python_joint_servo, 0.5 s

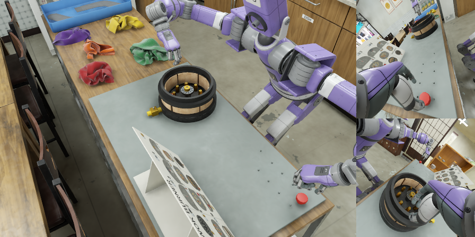R joints 132 69 -71 106 127 -87 -47, 441 -228 183, 0 0 -100, 0 100 0, 22, tips 15 28 124, 23 66 125, 6 66 126, -10 40 66. L joints 141 102 -92 86 122 -90 -70, 368 515 99, 0 -1 -100, -53 85 0, 33, tips 15 -14 124, 15 -80 125, 6 -43 75, -10 -40 66. Torso joints 257. Base. Camera 946 756 967, -31 -61 -73, -87 50 -4
right.servo_j([2.300, 1.211, -1.246, 1.846, 2.214, -1.523, -0.817])
right.gripper.move(0.022)
right.move_thumb(0.015, 0.028, 0.124)
right.move_index(0.023, 0.066, 0.125)
right.move_middle(0.006, 0.066, 0.126)
right.move_ring(-0.010, 0.040, 0.066)
left.servo_j([2.461, 1.774, -1.602, 1.493, 2.125, -1.578, -1.225])
left.gripper.move(0.033)
left.move_thumb(0.015, -0.014, 0.124)
left.move_index(0.015, -0.080, 0.125)
left.move_middle(0.006, -0.043, 0.075)
left.move_ring(-0.010, -0.040, 0.066)
torso.move(0.257)
base.move(0.000, 0.000, 0.000)

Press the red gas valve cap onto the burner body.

right.move_thumb(0.014, 0.028, 0.124)
left.servo_j([2.427, 1.784, -1.646, 1.487, 2.133, -1.519, -1.280])
left.move_thumb(0.015, -0.013, 0.124)
left.move_middle(0.006, -0.043, 0.074)
left.move_ring(-0.010, -0.040, 0.065)
